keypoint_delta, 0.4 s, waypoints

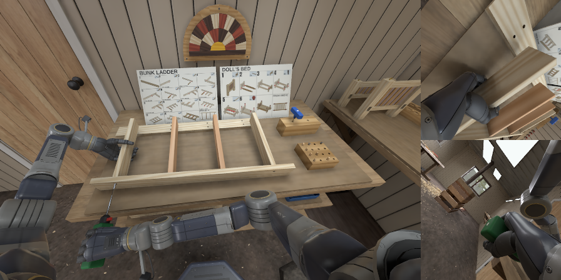R -359 570 83, -72 69 2, -67 -69 -27, 0, tips 18 34 124, 21 48 115, 5 38 112, -10 43 113, -26 57 106. L -341 499 455, 99 7 10, 9 -98 -20, 34, tips 17 -25 122, 22 -78 124, 5 -70 124, -11 -74 121, -27 -94 107. Base. Head -4 45. Camera 1394, 0 71 71, 100 0 0

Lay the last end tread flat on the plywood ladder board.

R499499508500499496500499496t497520494i499487493m500498499r500493496l504491497 L501500497498510502502481496t502454478i499531492m500515496r500508499l499502501 B500500500
